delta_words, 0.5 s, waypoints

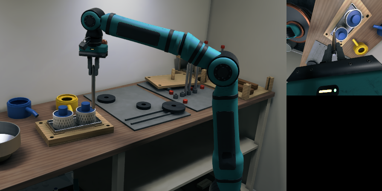R -185 466 1446, 0 100 1, -99 0 14, 15. Base. Camera 749, 2 36 93, 100 -6 0

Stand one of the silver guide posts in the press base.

R left 125 down 34 near 107 tipaway 0 close 15 B500500500
